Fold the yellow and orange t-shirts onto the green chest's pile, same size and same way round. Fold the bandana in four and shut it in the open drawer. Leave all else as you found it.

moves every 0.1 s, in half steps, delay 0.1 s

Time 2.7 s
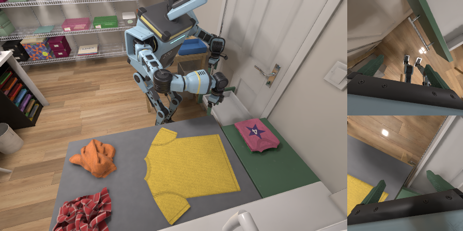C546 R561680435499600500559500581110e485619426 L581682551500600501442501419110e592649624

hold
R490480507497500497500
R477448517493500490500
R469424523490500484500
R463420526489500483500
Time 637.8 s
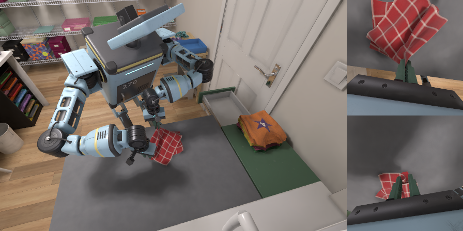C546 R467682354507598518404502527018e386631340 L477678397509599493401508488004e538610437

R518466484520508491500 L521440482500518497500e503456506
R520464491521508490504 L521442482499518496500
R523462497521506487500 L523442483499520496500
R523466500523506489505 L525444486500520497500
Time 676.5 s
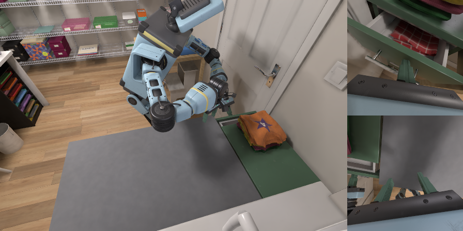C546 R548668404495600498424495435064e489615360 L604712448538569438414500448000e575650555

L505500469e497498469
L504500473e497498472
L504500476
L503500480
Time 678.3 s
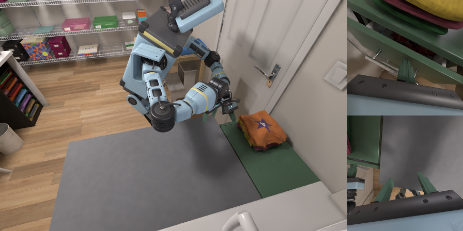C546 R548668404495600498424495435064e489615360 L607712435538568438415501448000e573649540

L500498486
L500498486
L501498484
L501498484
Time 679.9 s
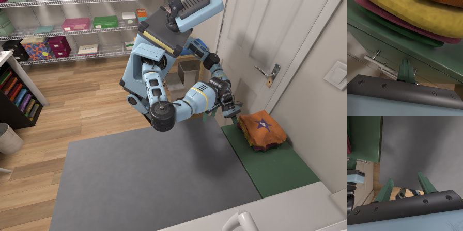C546 R548667405495600498424495435064e489615360 L609712427538569438414500448000e570647530

hold
hold
hold
hold
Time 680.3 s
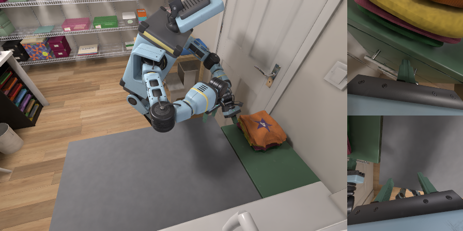C546 R548668404495600498424495435064e488615360 L609711427538568437414500449000e570648531

hold
R499496501500500500509 L496494527
R496492501500500500517 L490486555500500500514
R496488504 L489480571
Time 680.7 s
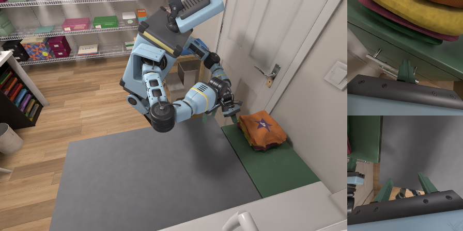C546 R548667404495600498424495435074e488615360 L608711430538568437414500448000e571648534

R496488504500500500509 L488472567500500500530
R494490503 L488468561e522488572
R494492503500500500506 L486466559500500500517e520482568
R494490503 L482464558503500503500
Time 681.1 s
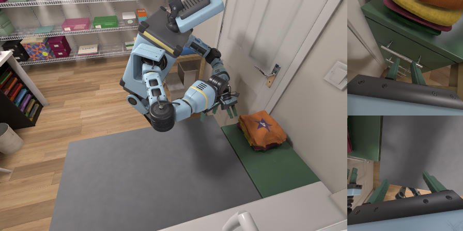C546 R547665405495600498424495435096e488614360 L605704444538568437414500448037e576647551

R497490503500500500503 L479462558507502504514
R496490501 L476462555511504506500
R496490501 L475466557514506508514
R496490501 L472466557517506508500
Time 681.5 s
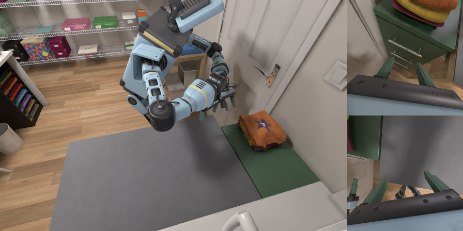C546 R546663406495600498424495435099e488613359 L601696457535573441414501450065e580642563

R496492501500500503505 L472464557518504510513
R496492501 L471462555518504510500e514450531
R497492503500500500503 L469462554517506508513e511450531
R496492501 L466462551517506508500e509454528
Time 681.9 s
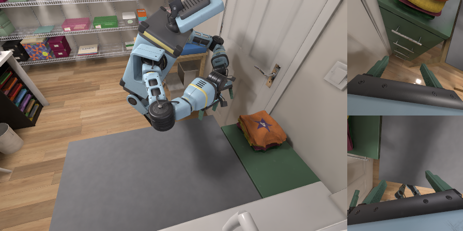C546 R545661406494600498424494435107e488613359 L594688469528581449412501453092e583632572

R496492501499500501503 L465462550517506508513
R496492501 L463462548517506511500
R497492503 L465462544516504510500
L478476528511502506500
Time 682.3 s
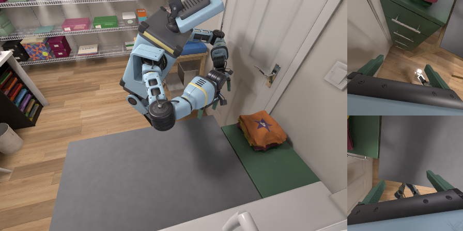C546 R544659406494600498424494435110e488612359 L587679479520588458410500456110e584623578

hold
hold
hold
hold
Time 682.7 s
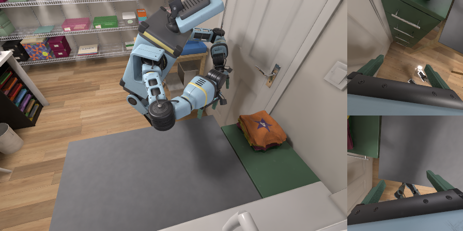C546 R544659407494600498424494435110e488612359 L585677482519590461410500457110e584620579

hold
hold
hold
hold
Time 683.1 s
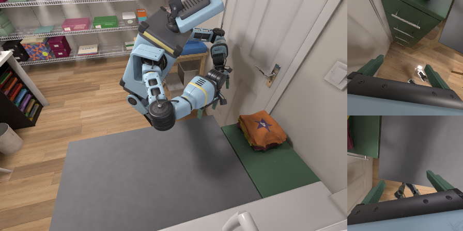C546 R544659407494600498424494435110e488612359 L585677482519590461410500457110e584620579

hold
hold
hold
hold
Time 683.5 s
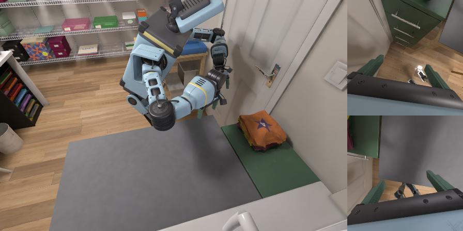C546 R544659407494600498424494435110e488612359 L585677482519590461410500457110e584620579

done
